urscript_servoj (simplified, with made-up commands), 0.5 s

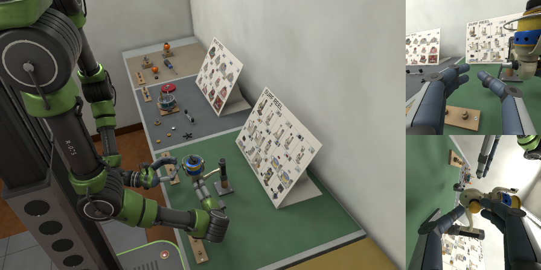R joints 10 -7 65 59 -67 -139, 367 -45 878, 0 100 0, -34 0 94, 28, tips 0 -25 145, 12 21 147, -12 20 147. L joints -99 -22 66 -98 -73 -144, 303 96 887, 97 23 1, 22 -95 -21, 14, tips 0 16 145, 12 -15 147, -12 -15 147. Torso joints 793. Base. Camera 217 -796 1725, 18 76 -62, 94 -31 -10
right: servoj([0.1817, -0.1256, 1.1426, 1.0331, -1.1749, -2.4261])
right: rq_move(198)
right: set_thumb([0.000, -0.025, 0.145])
right: set_index([0.012, 0.021, 0.147])
right: set_middle([-0.012, 0.020, 0.147])
left: servoj([-1.7193, -0.3761, 1.1475, -1.7075, -1.2662, -2.5088])
left: rq_move(228)
left: set_thumb([0.000, 0.016, 0.145])
left: set_index([0.012, -0.015, 0.147])
left: set_middle([-0.012, -0.015, 0.147])
set_torso([0.793])
set_base([0.000, 0.000, 0.0000])

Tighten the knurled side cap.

right: servoj([0.1747, -0.1256, 1.1421, 1.0357, -1.1708, -2.4201])
right: rq_move(227)
right: set_thumb([0.000, -0.016, 0.146])
right: set_index([0.012, 0.013, 0.146])
right: set_middle([-0.012, 0.013, 0.146])
left: rq_move(227)
left: set_thumb([0.000, 0.015, 0.145])
left: set_middle([-0.012, -0.016, 0.148])
set_base([0.000, 0.000, -0.0002])
